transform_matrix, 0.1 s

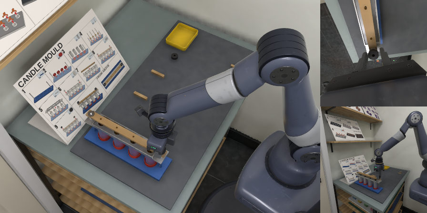R 410 228 160, 0 0 -100, 25 -97 0, 37. Base. Camera 102 642 1166, 34 -44 -83, -79 -62 1
matrix: 0.967 0.254 0.002 0.410 0.254 -0.967 -0.002 0.228 0.001 0.002 -1.000 0.160; gripper: 0.037
base: 0.000 0.000 0.000

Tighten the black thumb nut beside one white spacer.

matrix: 0.988 0.154 0.001 0.410 0.154 -0.988 -0.003 0.228 0.001 0.003 -1.000 0.160
base: 0.000 0.000 -0.001
